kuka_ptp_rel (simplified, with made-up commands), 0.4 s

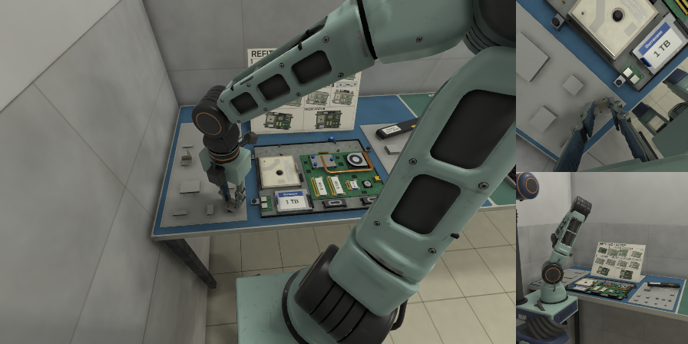R joints 48 27 92 133 -35 53 99, 302 165 897, 0 0 -100, -54 -84 0, 30. Torso joints 269. Base. Head -6 52. Camera -5 127 1398, 61 -6 -79, -10 -99 0

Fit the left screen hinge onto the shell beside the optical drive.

PTP_REL {A1 0.69, A2 7.71, A3 -4.40, A4 -8.28, A5 -6.31, A6 7.28, A7 -15.10}
GRIP(22.3)
SET_torso({t1 0.9})
